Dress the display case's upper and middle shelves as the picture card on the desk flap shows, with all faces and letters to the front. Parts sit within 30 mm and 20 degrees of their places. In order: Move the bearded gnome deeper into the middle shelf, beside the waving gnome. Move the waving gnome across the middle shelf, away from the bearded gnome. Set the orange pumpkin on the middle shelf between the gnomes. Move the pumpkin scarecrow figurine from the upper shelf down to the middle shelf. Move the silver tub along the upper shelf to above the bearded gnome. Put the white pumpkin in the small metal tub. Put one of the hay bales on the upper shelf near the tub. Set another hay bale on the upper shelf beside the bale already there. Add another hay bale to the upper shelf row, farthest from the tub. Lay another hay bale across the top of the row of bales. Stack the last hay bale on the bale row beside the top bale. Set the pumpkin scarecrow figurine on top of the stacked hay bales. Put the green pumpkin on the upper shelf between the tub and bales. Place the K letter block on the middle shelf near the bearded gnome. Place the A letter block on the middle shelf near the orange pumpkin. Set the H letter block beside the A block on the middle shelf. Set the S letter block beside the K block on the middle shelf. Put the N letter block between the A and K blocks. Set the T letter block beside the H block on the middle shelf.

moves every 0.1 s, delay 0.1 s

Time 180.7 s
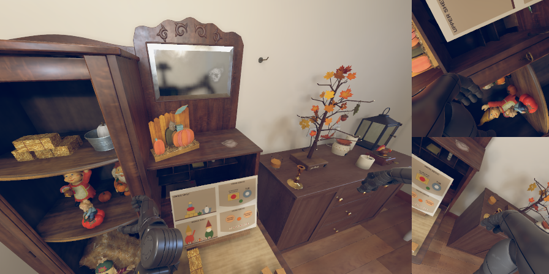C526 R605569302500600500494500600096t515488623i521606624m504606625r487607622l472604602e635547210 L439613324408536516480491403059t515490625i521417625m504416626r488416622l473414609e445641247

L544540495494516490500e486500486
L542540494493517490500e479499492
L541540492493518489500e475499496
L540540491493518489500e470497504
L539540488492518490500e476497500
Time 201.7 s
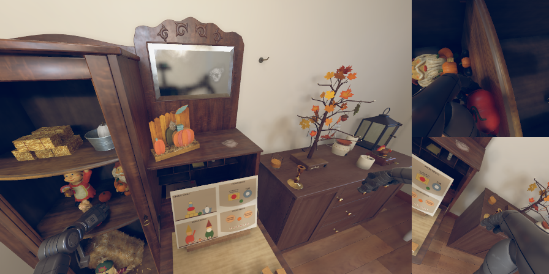C526 R605569301500600500494500600096t515488623i521606624m504606625r487607622l472604602e635547210 L369656352433562542447500415075t515497625i521406626m504408625r488410621l473410609e415635242

L499483501m500512499
L499480501l500501500
L500482501
L500488500t498479499m501510499
hold
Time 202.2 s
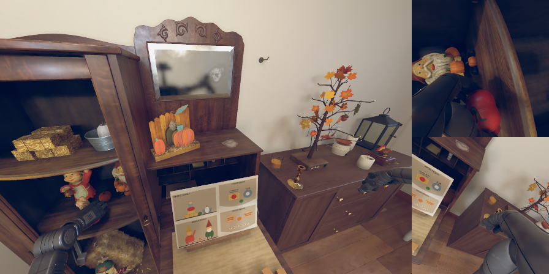C526 R605569301500600500494500600096t515488623i521606624m504606625r487607622l472604602e635547209 L369650351433562542447500416075t517498625i521406626m503409625r488412621l473411609e414635242

hold
hold
L500489498503500503500
L499478493505500506500
L498467482509499509500
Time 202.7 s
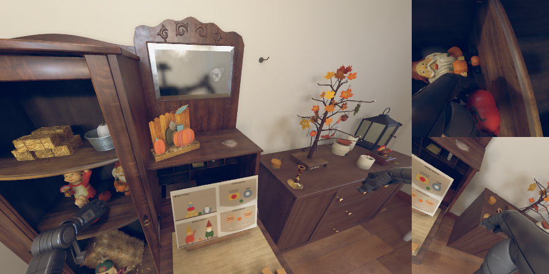C526 R605569301500600500494500600096t515488623i521606624m504606625r487607622l472604602e635547209 L369646351432559543447500415075t516498625i521406626m504409625r488412621l473411609e414635241

L496461471512498510500e508503467
L494458463513498511500e510502461
L494457460512498512500
L495457461509498512500
L496455463506497511500
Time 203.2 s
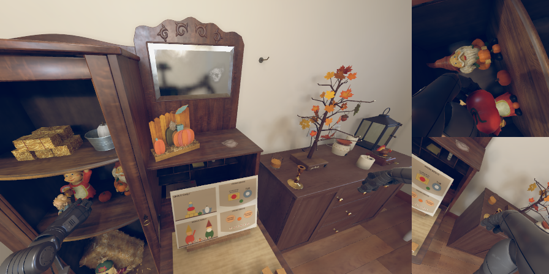C526 R605569302500600500494500600096t515488623i521606624m504606625r487607622l472604602e635547210 L367629338423540550448507415074t516497625i521407626m504409625r488412621l473411609e417636227

L496451468503496511500
L495449472502495511500e499497491
L494447477502493511500t497479499i500510500
L492447480502492510500
L491448484502491509500
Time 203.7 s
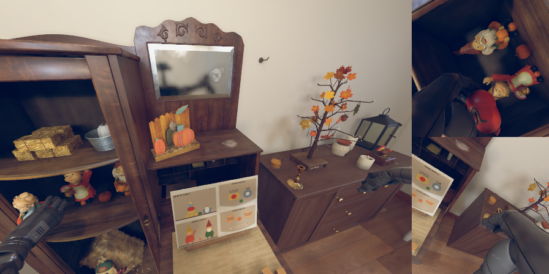C526 R605569302500600500494500600096t515488623i521606624m504606625r487607622l472604602e635547210 L365604321414521547453503412074t516497625i521407626m504409625r488412621l473411609e416634218

L489450487502491509500
L489453491502490508500t500480500m500512499e483497527
L489455495502490507500e481496533
L489457500501489506500
L489459505500489505500
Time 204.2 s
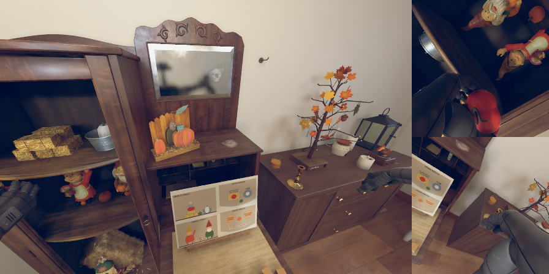C526 R605569302500600500494500600096t515488623i521606624m504606625r487607622l472604602e635547210 L359577314405506531469501405073t514497625i521408626m504409625r488412621l473411609e406631232

L489457513500488503500
L488455522500487501500
L488456534500485498500
L489459542500484495500t501479499i499509501m500510499e473452571
L491464546500485492500
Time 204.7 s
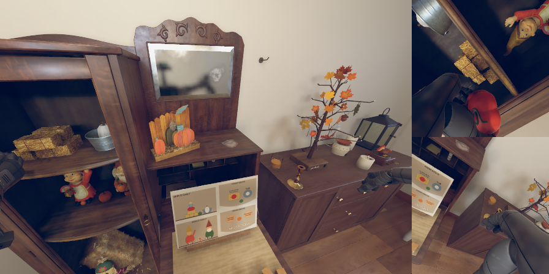C526 R605569302500600500494500600096t515488623i521606624m504606625r487607622l472604602e635547210 L353557323401504509491500400074t514498625i521408626m504410625r488412621l473411609e390615261

L494470547500487490500
L495477545501489490500t500479499i500509500m500512499r500502500l500501500
L496481543501491490500
L497485540502493490500
L498487539502493489500
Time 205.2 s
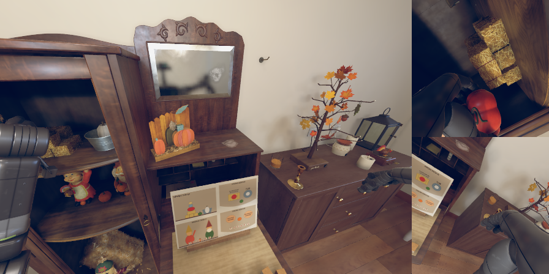C526 R605569301500600500494500600096t515488623i521606624m504606625r487607622l472604602e635547209 L350545343403520487513500401073t516497625i521408626m504409625r488413621l473412609e391595287

L498490541502493488500
L498491542502493487500
L499493540503494487500
L499495536504494486500
L499500532505495484500
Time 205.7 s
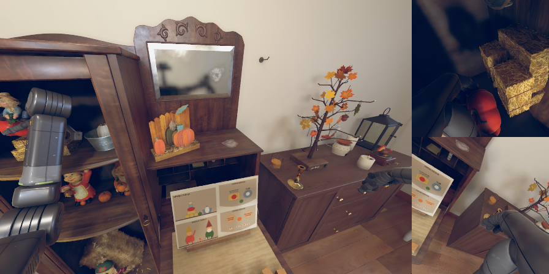C526 R605569301500600500494500600096t515488623i521606624m504606625r487607622l472604602e635547209 L348541359411539476526500403074t516497625i521407626m504410625r488413621l473412609e400581301

L499504528506495483500
L500509519505497486500
L501512510504499490500
L501513503
L500511500
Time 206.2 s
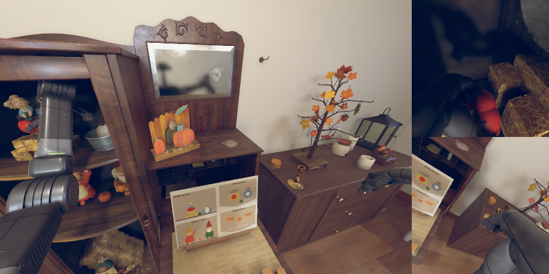C526 R605569301500600500494500600096t515488623i521606624m504606625r487607622l472604602e635547209 L348545370425560473534499406074t516497625i521407626m504410625r488413621l473412609e406568308

L500506500
hold
Lt499478499i500511501m500510500
L500501500
hold
L499499500500500500500
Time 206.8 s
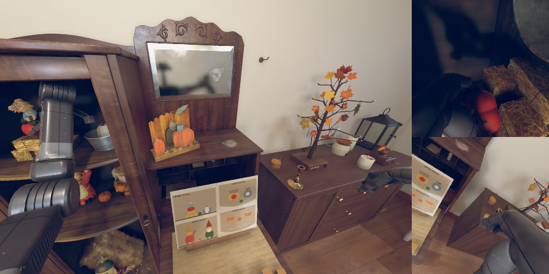C526 R605569301500600500494500600096t515488623i521606624m504606625r487607622l472604602e635547209 L348548370425561474533500406074t515497625i521408626m504410625r488413621l473412609e406571308

L499499500
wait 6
Lt500485500i500507501m500507500
L500501500t500496500i500502500m500502500
L500502499500500499500t500501500i500499500m500499500r500499500l500499500
Lt500502500i500497500r500498500
Lt500502500i500497500m500499500r500497500
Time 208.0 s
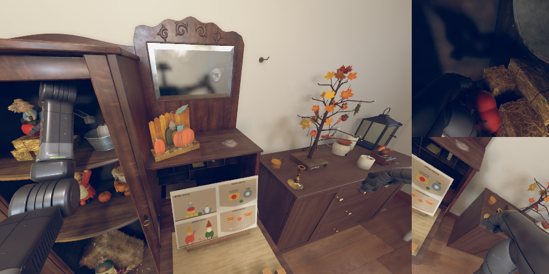C526 R605569301500600500494500600096t515488623i521606624m504606625r487607622l472604602e635547209 L348548370425561474533501406075t515498624i521408626m503408625r488413621l473411609e406571308

L499500500t500502500i500498500m500498500r500497500
Lt500506500i500494500m500492500r500492500l500494498
Lt500511499i500489498m501487500r500483500l500488495
Lt500514497i500486495m501485498r500481498l499484492
Li500492496
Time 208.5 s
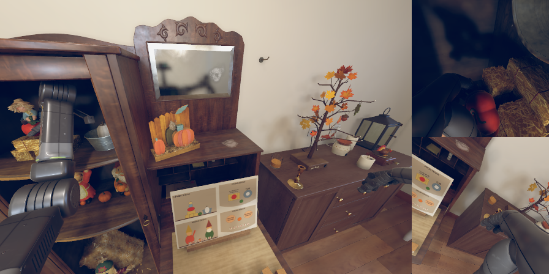C526 R605569301500600500494500600096t515488623i521606624m504606625r487607622l472604602e635547209 L348548370426562474533500406093t515507624i521398625m503399626r488402622l473404607e406571308

Lt500505498m500495498
Li500496498l500497498
hold
hold
hold
hold
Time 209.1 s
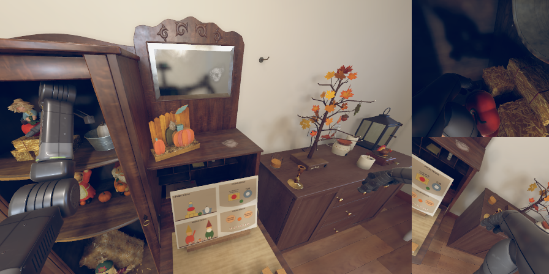C526 R605569301500600500494500600096t515488623i521606624m504606625r487607622l472604602e635547209 L348548370426562474533500406096t515516621i520394624m504389623r488390620l472392600e406571308

hold
hold
hold
hold
L500499499
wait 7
L501498500
L506494501
L510491503
L512490503
L509492502
L505495500
